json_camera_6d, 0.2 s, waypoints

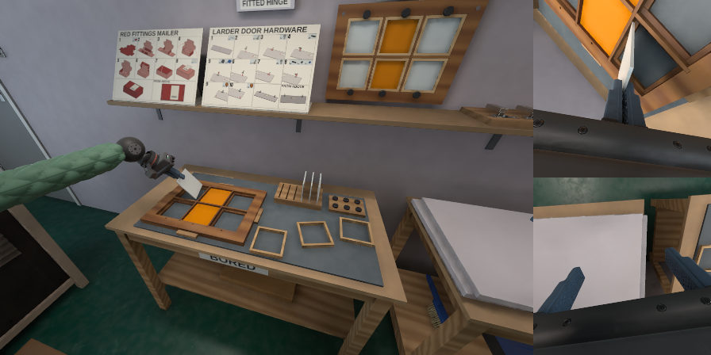R 600 85 383, 0 85 53, -99 -5 9, 110. L -361 -2 834, 53 46 71, -82 49 29, 3. Base. Head 6 32. Camera 564, 0 -84 -54
{"right": {"position": [0.600, 0.085, 0.383], "rotation": [-0.103, 0.531, -0.841, -0.995, -0.054, 0.087], "gripper": 0.110}, "left": {"position": [-0.361, -0.002, 0.834], "rotation": [0.220, 0.737, -0.639, -0.820, 0.494, 0.288], "gripper": 0.003}, "base": [0.000, 0.000, 0.000], "head": [0.103, 0.559]}

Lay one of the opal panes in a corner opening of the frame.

{"right": {"position": [0.600, 0.085, 0.383], "rotation": [-0.103, 0.531, -0.841, -0.995, -0.056, 0.087], "gripper": 0.110}, "left": {"position": [-0.361, 0.006, 0.840], "rotation": [0.206, 0.737, -0.643, -0.816, 0.493, 0.303], "gripper": 0.000}, "base": [0.000, 0.000, 0.000], "head": [0.103, 0.559]}
